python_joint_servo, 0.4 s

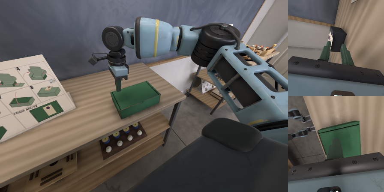R joints 135 27 -101 83 111 -84 -35, 559 -114 147, 0 14 -99, 100 -1 -1, 0. L joints 32 61 12 77 89 -23 -122, 595 680 86, 98 9 -20, -20 -1 -98, 28. Torso joints 405. Base. Camera 187 -41 431, 64 -37 -68, -50 -87 0
right.servo_j([2.362, 0.474, -1.755, 1.456, 1.943, -1.462, -0.613])
right.gripper.move(0.000)
left.servo_j([0.559, 1.064, 0.202, 1.341, 1.548, -0.406, -2.127])
left.gripper.move(0.028)
torso.move(0.405)
base.move(0.000, 0.000, 0.000)

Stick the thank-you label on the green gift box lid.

right.servo_j([2.361, 0.476, -1.755, 1.456, 1.943, -1.462, -0.615])
left.servo_j([0.559, 1.065, 0.200, 1.345, 1.542, -0.403, -2.119])
base.move(-0.003, 0.038, -0.004)
